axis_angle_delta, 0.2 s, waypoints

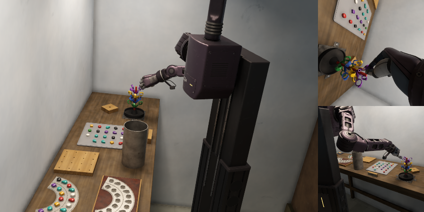R 142 -524 1037, 24 -75 -62, 93 36 -8, 0, tips 12 33 105, 14 42 105, 5 37 58, -8 35 51, -18 34 46. Base. Camera 683 1199 1740, -32 -86 -41, -95 31 10

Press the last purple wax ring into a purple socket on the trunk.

position: 0.0 0.0 0.0; thumb: 0.0 0.6 -0.2; index: 0.1 -0.5 -0.1; middle: 0.0 0.0 0.0; ring: 0.0 0.0 0.0; little: 0.0 0.0 0.0
base: 0.0 0.0 0.0
